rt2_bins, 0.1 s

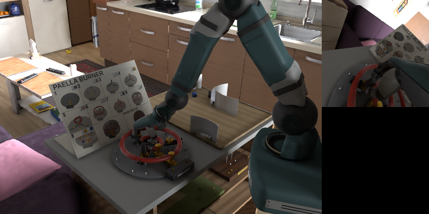R 518 -82 94, 0 0 -100, 98 -21 0, 31, tips 15 23 124, 24 70 125, 6 69 125. Base. Camera 204 828 751, 24 -85 -46, -96 -27 1

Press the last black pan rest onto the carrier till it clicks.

0 128 128 128 128 128 128 164 128 128 128 128 128 128 128 128 128 128 128 128
